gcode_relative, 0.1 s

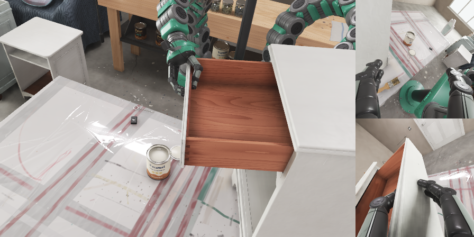R 765 72 611, 68 62 -38, 30 -72 -63, 19, tips 0 -16 145, 12 13 146, -12 28 147. L 361 300 425, 41 -67 -62, -61 -71 36, 126, tips 0 75 145, 12 -74 147, -12 -74 147. Camera 1420 361 1192, -64 -31 -71, -48 88 5

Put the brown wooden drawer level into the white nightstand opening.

T1 G91 G1 X-7.1 Y15.1 Z0.8 A0.0 B0.0 C0.0 S4.3
T1 M100 (middle) 0.0 -1.0 -0.5
